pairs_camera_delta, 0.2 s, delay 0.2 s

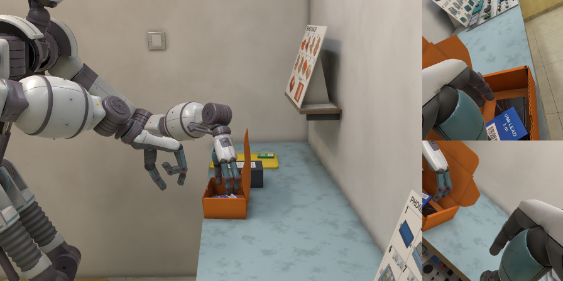R -110 113 1355, 20 95 26, 96 -24 14, 16, tips 22 33 153, 23 84 155, 9 54 93. L 46 151 1663, 3 97 24, -34 -21 91, 88, tips 21 -4 154, 30 -112 155, 6 -112 154. Base. Camera 1388, -3 -97 -24

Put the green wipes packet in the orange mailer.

R: position x=+0 y=+0 z=+0 grip=+1 thumb thumb_x=+0 thumb_y=+0 thumb_z=+0 index index_x=+0 index_y=+0 index_z=+0 middle middle_x=+0 middle_y=+0 middle_z=+0 | L: position x=-12 y=-68 z=+64 rotation rx=-0.1 ry=-2.6 rz=-1.1 grip=+1 thumb thumb_x=+0 thumb_y=+0 thumb_z=+0 index index_x=+0 index_y=+0 index_z=+0 middle middle_x=+0 middle_y=+0 middle_z=+0 | base forward=+0 left=+0 turn_left=+0.0
